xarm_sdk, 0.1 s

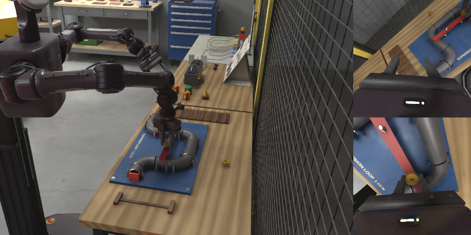R 566 -48 77, 0 -1 -100, 79 -62 1, 33. L 556 334 238, 66 -39 -64, -73 -54 -42, 67. Base. Camera 523 -1260 818, 6 89 -45, 100 -5 2
right.set_servo_cartesian([565.7, -48.0, 77.5, 179.7, 0.2, 51.9])
right.set_gripper_position(255)
left.set_servo_cartesian([555.5, 333.9, 238.0, -146.7, -39.9, -75.9])
left.set_gripper_position(518)
base.move(0.0, 0.0, 0.0)

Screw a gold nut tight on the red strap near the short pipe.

right.set_servo_cartesian([566.6, -48.3, 76.9, 179.7, 0.3, 25.6])
right.set_gripper_position(0)
left.set_servo_cartesian([555.8, 333.7, 237.8, -146.9, -39.8, -75.9])
